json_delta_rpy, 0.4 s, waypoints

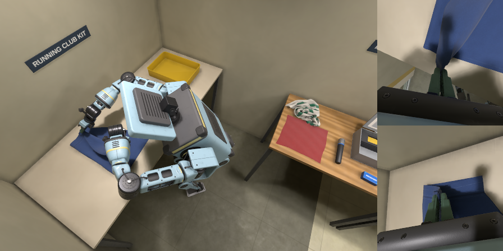R 739 -284 78, 66 8 -75, -43 -77 -47, 6. L 451 30 159, 8 21 -98, -60 -77 -21, 4. Base. Camera 206 593 1204, -15 -53 -83, -96 26 0

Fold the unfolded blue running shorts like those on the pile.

{"right": {"position": {"x": 16.3, "y": 67.4, "z": 0.5}, "rotation": {"roll": 0.2, "pitch": -0.1, "yaw": 4.8}}, "left": {"position": {"x": -6.8, "y": 44.1, "z": 0.5}, "rotation": {"roll": 0.3, "pitch": -0.3, "yaw": 4.7}, "grip": 0.00}, "base": {"forward": 3.6, "left": -7.1, "turn_left": -4.2}}
